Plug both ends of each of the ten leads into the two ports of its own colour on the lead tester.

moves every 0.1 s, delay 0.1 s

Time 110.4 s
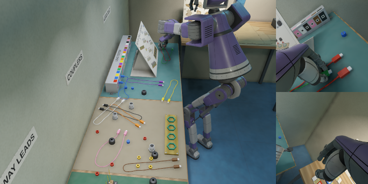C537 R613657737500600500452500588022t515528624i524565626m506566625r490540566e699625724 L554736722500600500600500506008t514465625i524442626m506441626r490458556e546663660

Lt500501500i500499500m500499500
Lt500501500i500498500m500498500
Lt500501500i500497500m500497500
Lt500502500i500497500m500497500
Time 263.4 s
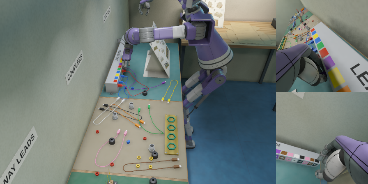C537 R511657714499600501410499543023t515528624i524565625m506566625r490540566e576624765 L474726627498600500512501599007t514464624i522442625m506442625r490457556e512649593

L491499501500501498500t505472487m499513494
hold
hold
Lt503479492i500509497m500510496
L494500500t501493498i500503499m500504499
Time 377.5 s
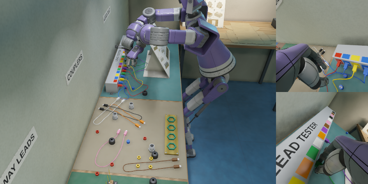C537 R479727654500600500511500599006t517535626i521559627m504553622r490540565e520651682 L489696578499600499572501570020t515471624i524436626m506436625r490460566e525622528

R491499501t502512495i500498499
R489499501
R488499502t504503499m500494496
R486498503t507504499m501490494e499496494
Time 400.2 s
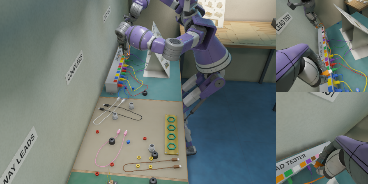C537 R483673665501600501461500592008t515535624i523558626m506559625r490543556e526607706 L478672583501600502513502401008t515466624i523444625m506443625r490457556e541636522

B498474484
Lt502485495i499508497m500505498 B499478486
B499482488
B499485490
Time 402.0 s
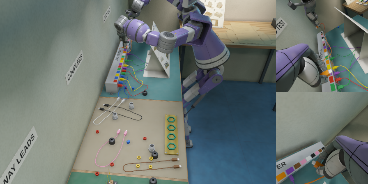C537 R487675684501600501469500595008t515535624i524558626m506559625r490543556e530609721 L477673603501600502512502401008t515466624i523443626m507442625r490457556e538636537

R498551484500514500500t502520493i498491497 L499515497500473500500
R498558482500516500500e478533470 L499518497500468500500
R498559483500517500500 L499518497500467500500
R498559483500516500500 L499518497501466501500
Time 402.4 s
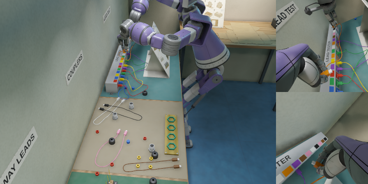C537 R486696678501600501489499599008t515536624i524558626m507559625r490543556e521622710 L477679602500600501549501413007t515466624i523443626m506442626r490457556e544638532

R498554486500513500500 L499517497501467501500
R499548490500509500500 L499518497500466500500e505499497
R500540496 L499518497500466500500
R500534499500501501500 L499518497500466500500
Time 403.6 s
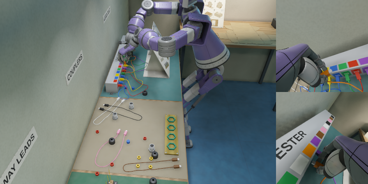C537 R484727673501600501506499600008t515536624i524558626m506558625r490543556e517642700 L476700598498600500596502529007t515466624i523443626m506442626r490457556e535641539

hold
hold
hold
R499500500499501500500
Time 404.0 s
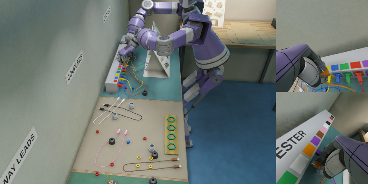C537 R484727673501600501506499600008t515536624i524558626m506558625r490543556e517642700 L476701598497600500594502533007t515466624i523443626m506442626r490457556e534641539

R498500500499503500500
R496500500499504500500
R494499500500505501500
R494499500
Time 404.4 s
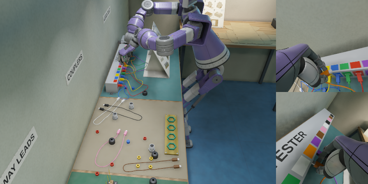C537 R483727673501600500511500599008t515536624i524558626m506558625r490543556e517643700 L476701598497600500594502533007t515466624i523443626m506442626r490457556e534641539

R495500500500501501500
R496501500500500505500
R497502500501500509500e501505507
R497502500501500509500
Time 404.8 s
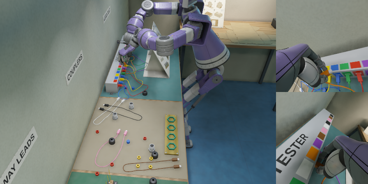C537 R481727673494600500512500599008t515536624i524558626m506558625r490543556e517643700 L476701598497600500594502533007t515466624i523443626m506442626r490457556e534641539

R497502501500500507500
R497501501500500504500 L499501500
Rt505519492i498490496
hold
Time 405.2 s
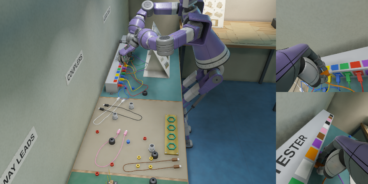C537 R481727673489599501512501599008t514536624i524558626m506558625r490543556e517644701 L476701598497600500594502533007t515466624i523443626m506442626r490457556e534641539

hold
R495500501500500499500t505523491i498489496m499489495
R493500501500500497500t505527489i498487495m499488494
R490499501499500495500t506528488
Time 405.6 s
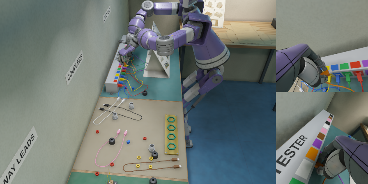C537 R480727673491600501512500599007t514535624i524557625m505558625r490543556e517645701 L476701598497600500594502533007t515466624i523443626m506442626r490457556e534641539

R488498501499500493500
R488498502499500494500
R489499501499500496500
Rt504527488i497486494
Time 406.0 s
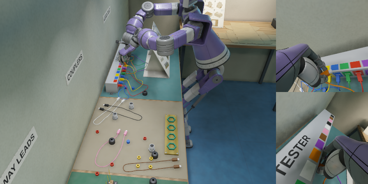C537 R479727673500600500513500599007t514536624i524558626m505558625r490543556e517646699 L476701598497600500594503533007t515466624i523443626m506442626r490457556e534641539

hold
hold
hold
R493500502t504520493i499489496m501490496
R494500502t501507498i500496499m500497499
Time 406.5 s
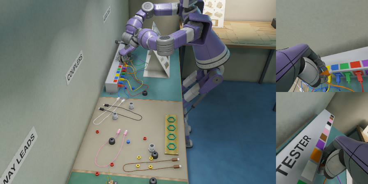C537 R479727673500600500513500599007t512536624i522558626m505558625r490543556e517646699 L476701598497600500594503533007t515466624i523443626m506442626r490457556e534641539

R497500502t500499500i500501500m500501500
R501500501t500499500i500501500m499501500
R505501500t500499500i500502500m500502500
R509503500500498499500t500498500i500503500m500502500
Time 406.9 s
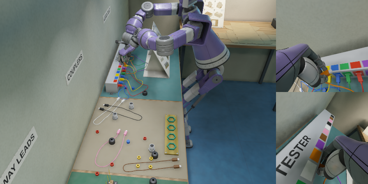C537 R480727673499600500513500599012t512533624i522560626m505560625r490543556e517646700 L475701598498600500594502533007t515466624i523443626m506442626r490457556e534641539

R509503499t500496500i500504500m500504500
R506501500m500503500
R502500500t501498500i500503500r500499503
Rt502499500i501501500m501501500r500499505
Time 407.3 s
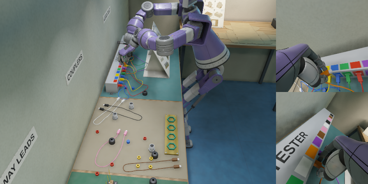C537 R482727673500600500511500599019t512530624i522564626m505564625r490543557e517646701 L476701598497600500594502533007t515466624i523443626m506442626r490457556e534641539

Rr500499505 Lt502481493m499510495
Rr500499505
Rt505506500i498494499m498494500r500499504
Rt505508501i498495500m498491497
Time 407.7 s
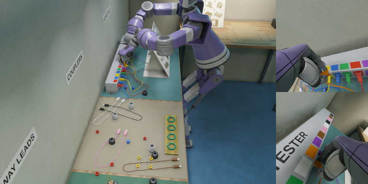C537 R482727672500600500511500599018t515530624i523563626m505563625r490541563e517646701 L476701598497600500594502533007t515466624i523443626m506443625r490457556e534641539

Ri498495500m499490497
Ri499495500m501490496
Rt502506499m501492496
Rt502509498i500494499m500493497
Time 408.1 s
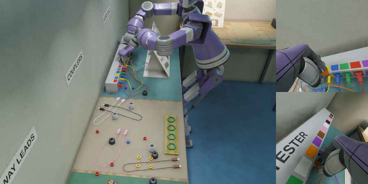C537 R482727672500600500511500599007t518534626i521559626m505553622r490541564e517646701 L476701598497600500594502533007t515466624i523443626m506443625r490457556e534641539

Rt502512496i500493498
Ri500491497
Rt502513496i499489496
Rt502515495i499489496
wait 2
R499500500
R498500500
R495500500
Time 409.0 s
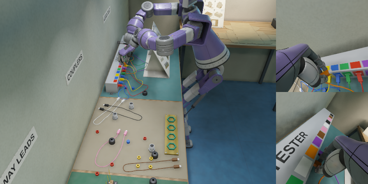C537 R482727672500600500511500599005t518535625i521557626m504551622r490541564e517646701 L476701598497600500594502533007t515466624i523443626m506443625r490457556e534641539

R493499501
R490499501
R488499501t502505499i500497499
R487499501t504508498i500495498
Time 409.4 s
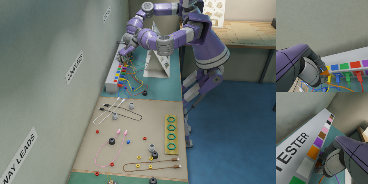C537 R481727673501600500511500599005t516535625i521558626m504551622r490541564e517646700 L476701598497600500594502533007t515466624i523443626m506443625r490457556e534641539

R487499501t507510497m501495497
R487499501t508513496i499492497m502493496
R486499502t508515495i499490496m501495497
Rt506517495i499489496
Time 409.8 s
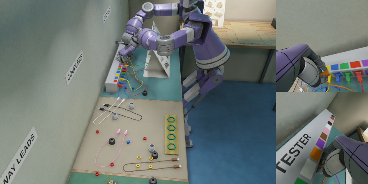C537 R480727672503600500511500599005t520535625i521559626m504552622r490541564e517647699 L476701598497600500594503533007t515466624i523443626m506443625r490457556e534641539

hold
hold
Rt498502499i500495499
Rt495498499i503500499m503504502r500499502
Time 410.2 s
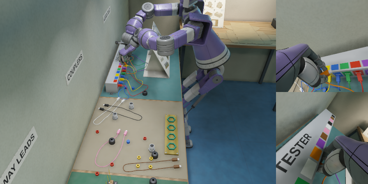C537 R480727672503600500511500599005t519536625i521559626m503553622r490541564e517647699 L476701598497600500594503533007t515466624i523443626m506443625r490457556e534641539

R489499503t494492499i503505499m504513504
R491499502t495492498i503506498m505516504
R495500503t498494499m505516503
R499499504t501498500i501503499m505516503
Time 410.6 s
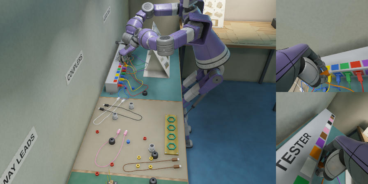C537 R480727671502600500511500599019t514529624i525565625m505559623r490540566e517647699 L476701598497600500594503533007t515466624i523443626m506443625r490457556e534641539

R503492504t501501501i500501500m505515504e500489506
R507484501i499499501m504511503
R510477499m503505501
R509475499m497495499
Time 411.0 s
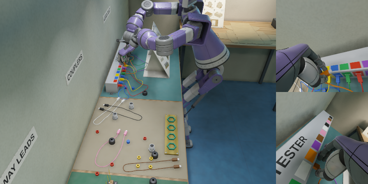C537 R482722672500600500511500599026t515529625i524565625m511574627r490540566e517642702 L475701598498600500594502533007t515466624i523443626m506443625r490457556e534641539

R506479499i500499500m496491499
R503487500m496492499
R502493500m498495499
hold
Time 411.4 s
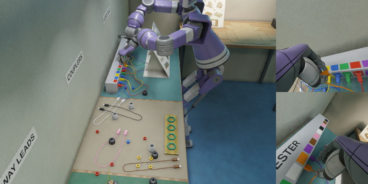C537 R484715672500600500511500599021t515529625i524565625m507565626r490540566e517638704 L476701598498600500594502533007t515466624i523443626m506443625r490457556e534641539

hold
hold
R500497506500495500500 L501501506500496500500
R501493515500488500500 L502503514500490500500
R502488529500479500500e509478534 L503506527500481500500
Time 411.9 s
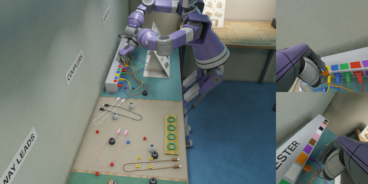C537 R484714674500600500506500600020t515529625i524565625m506564625r490540566e518636707 L476701599498600500593502537007t515466624i523443626m506443625r490457556e531641542

R504485540500471500500e515471545 L504509537500474500500
R505482546500467500500e521472554 L505511542500470499500
R505480548500466499500e529475559 L506511544500469499500e461505563
R505481546501467499500e535479558 L506511544500469500500e467497567
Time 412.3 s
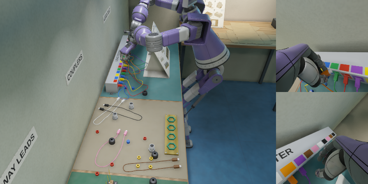C537 R486708690500600500466500594020t515529625i524565625m506564625r490540566e527625728 L478705614498600500573501568007t515466624i523443626m506443625r490457556e515644563

R505481545501466500500 L506511544499468500500e474490567
R506481545500466500500e552498564 L506510544499468500500e481487569
R505481543500468500500e557512562 L506511543500468500500e488490568
R504487535501475500500e548518547 L504515540500471501500e494499560
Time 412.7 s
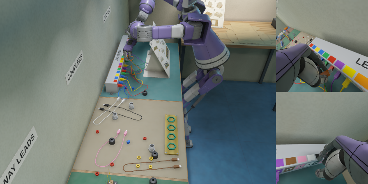C537 R488700708500600501427500568020t515529625i524565625m506564625r490540566e546623753 L480710632499600498537502593007t515466624i523443626m506443625r490457556e507640591

R502490524501482500500e536513530 L504520535500474500500e498512551
R501495512501491500500 L503525523501483500500
R500498504500497500500 L501529510501492500500
L499528502
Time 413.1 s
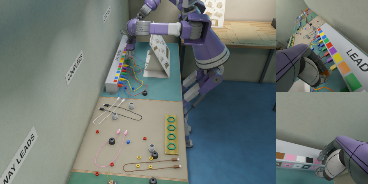C537 R489696717500600502413499550020t515529625i524565625m506564625r490540566e556627761 L482718644499600498507502600007t515466624i523443626m506443625r490457556e507646606

L498523500
L497514500t501482494
R500500500 L496506500
hold
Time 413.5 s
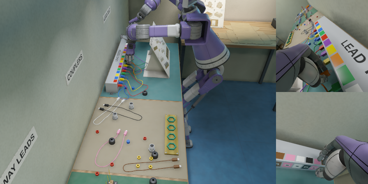C537 R489696717500600501414499550020t515529625i524565625m506564625r490540566e556627761 L481726644499600498506502600007t514466624i523444626m506443625r490457556e507650607

hold
hold
L498499500500499500500
L497499500501497499500
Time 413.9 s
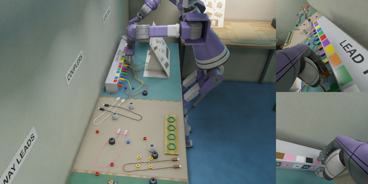C537 R489696717500600501414499550020t515529625i524565625m506564625r490540566e556627761 L481726644499600498506502600008t514466624i523444625m506443625r490457556e507650607

L495500501502497499500
L494500501502498500500
L494501500501499504500
L496501500501499508500t502481493i499510496
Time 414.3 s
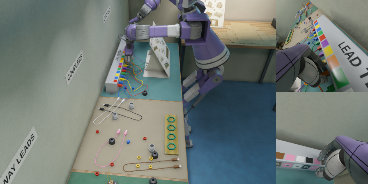C537 R489696717500600501414499550020t515529625i524565625m506564625r490540566e556627761 L478726644499600500503500600008t514466624i523444625m506443625r490457556e507651607

L497502500501500509500
L497501501501500508500
hold
Lt505481493
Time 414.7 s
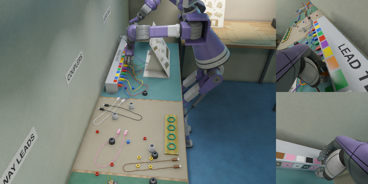C537 R489696717500600501414499550020t515529625i524565625m506564625r490540566e556627761 L478727644489599501502499600007t512466624i524444625m506442625r490457556e507651606

L496500501
Le500496502
hold
hold
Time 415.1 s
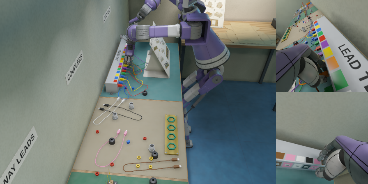C537 R489696717500600501414499550020t515529625i524565625m506564625r490540566e556627761 L478727644489599501502499600007t513466624i524444625m506442625r490457556e507650607

hold
L496499500500500501500t506481493
hold
hold
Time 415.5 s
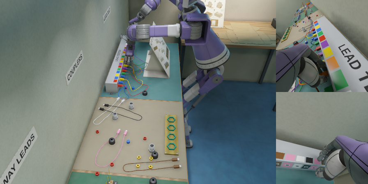C537 R489696717500600501414499550020t515529625i524565625m506564625r490540566e556627761 L478727644489599501502499600007t513466624i524445625m506442625r490457556e507650607

L496500502
hold
Lt507480493
hold
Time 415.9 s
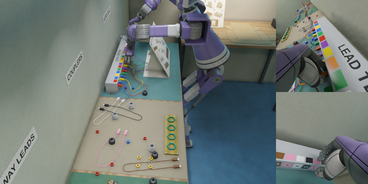C537 R489696717500600501414499550020t515529625i524565625m506564625r490540566e556627761 L478727644489599501502499600007t513466624i524444625m506442625r490457556e507650607

L496500501
hold
hold
L498501502501501503500e501517493
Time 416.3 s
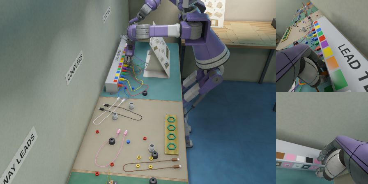C537 R489696717500600501414499550020t515529625i524565625m506564625r490540566e556627761 L478727644489599501502499600007t513466624i524444625m506443625r490457556e507650607

L498501501501501505500e504534486
L498502500501500507500t507481494i497512496e506539485
L497501500501499507500e506529491
L497501500
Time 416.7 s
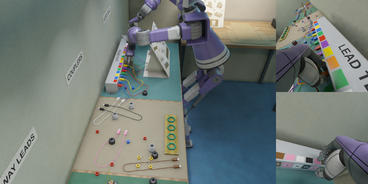C537 R489696717500600501414499550020t515529625i524565625m506564625r490540566e556626761 L478727645483598502503498600007t514466624i524444626m506443625r490457556e509662602

hold
L496501500500500501500t506479492m500508496
hold
L496500500t507476491i497512495m500510496
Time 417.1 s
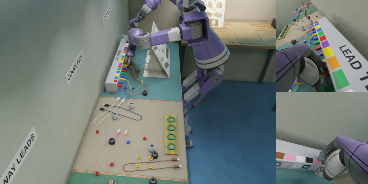C537 R489696717500600501414499550020t515529625i524565625m506564625r490540566e556626761 L478727644480598502502498600007t514467624i524444626m506443625r490457556e509663601

L495499500500500498500t507472488i496514493m499512494
L493499501500500495500i496515493
L490497501499500491500t508471488
L488496501499500488500
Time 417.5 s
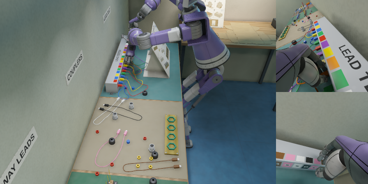C537 R489696717500600501414499550020t515529625i524565625m506564625r490540566e556626761 L477727645485599502502499600007t513466624i522444625m506444625r490457556e509663603

L488497501499500488500
L489498501499500492500e499494511
Le499494507
L492500501500500500500t506472488
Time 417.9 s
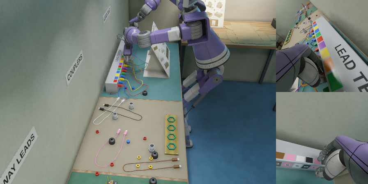C537 R489696717500600501414499550020t515529625i524565625m506564625r490540566e556627761 L476726645501600500503500600007t512466624i522444625m506444625r490457556e509661607

hold
hold
L494500500t505479492i499511496m500510495
L496500500t502493498i500504499m500504499
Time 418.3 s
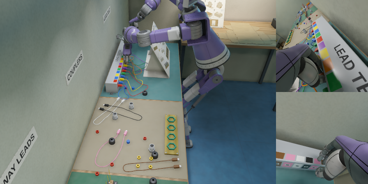C537 R489696717500600501414499550020t515529625i524565625m506564625r490540566e556626761 L476726645501600500502500600007t511466624i522444625m506443625r490457556e509661607

L499500500t500501500i500499500m500499500
L503501500500501501500t501501500i500499500e499495497
L507502500500504500500t501501500i500498500m500498500e498493496
L510503500500506500500t501502500i500498500m500498500e498494494
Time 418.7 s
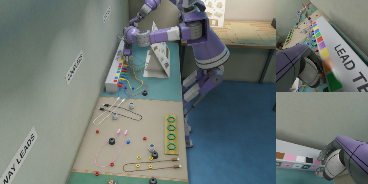C537 R489696717500600501414499550020t515529625i524565625m506564625r490540566e556626761 L476726645499600500503500600011t511468624i522442626m506442625r490457556e508660606

L509503500500506499500t501505500i500494500m500495500r500501502e499497494
L505501500500504500500t502504500i501494499r500501505
Lt503501500r500503507
L501501500500501500500i501498500r500502507
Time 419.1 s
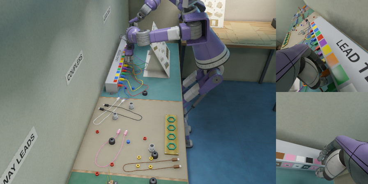C537 R489696717500600501414499550020t515529625i524565625m506564625r490540566e556626761 L479727645500600500510500599020t513472624i522437625m506437625r490458559e508659604

Lr500501505
Lr500500503
Lt505493501i498505500m498506500
Lt504492501m498509497
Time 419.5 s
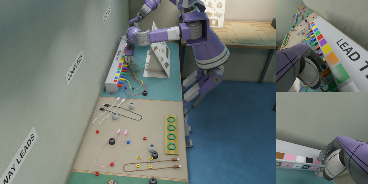C537 R489696717500600501414499550020t515529625i524565625m506564625r490540566e556626761 L480727645500600500511500599020t514471624i523435626m506436625r490460565e508659604

Li499505500m499510496
Li499505500m500510496
Lt502495499i500505500m501508497
Lt502493498i499505500
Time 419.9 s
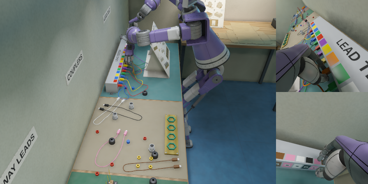C537 R489696717500600501414499550020t515529625i524565625m506564625r490540566e556626761 L480727645500600500511500599007t518466626i521441626m504447623r490460565e508659604

Lt502491497i500506499
Lt502490497i499508498
Lt501488496i499510497
Lt501486496
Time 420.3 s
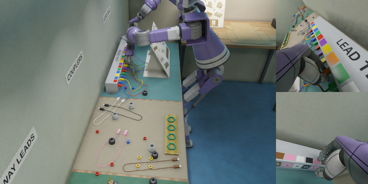C537 R489696717500600501414499550020t515529625i524565625m506564625r490540566e556626761 L480727645500600500511500599005t519466625i521442627m505449622r490460565e508659604

hold
hold
L498500500
L497499500
L495499500
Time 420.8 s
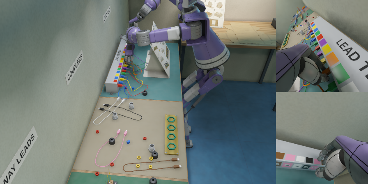C537 R489696717500600501414499550020t515529625i524565625m506564625r490540566e556627761 L479727645500600500511500599005t518466625i520443627m505449622r490460565e508659604

L492499500
L489499501501500500500
L487499501t503496499i501501499m500504497
L486499501t506493498i502499499m500507495
